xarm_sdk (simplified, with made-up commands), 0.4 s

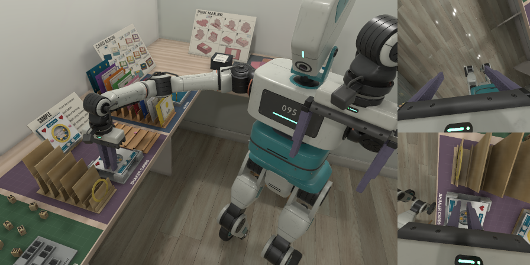R 546 -431 899, 0 0 -100, 39 -92 0, 18. L 399 187 1218, 0 0 -100, 0 -100 0, 128. Base. Camera 874 231 1603, -61 -49 -62, -65 75 4
right.set_servo_cartesian([546.2, -431.3, 898.9, 179.8, 0.1, 23.0])
right.set_gripper_position(121)
left.set_servo_cartesian([399.2, 186.7, 1218.4, 179.9, 0.0, 0.1])
left.set_gripper_position(850)
base.move(0.0, 0.0, 0.0)

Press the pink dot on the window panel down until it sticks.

right.set_servo_cartesian([546.3, -431.4, 892.9, 179.9, 0.1, 23.0])
left.set_servo_cartesian([399.3, 186.6, 1218.4, 180.0, 0.0, 0.1])
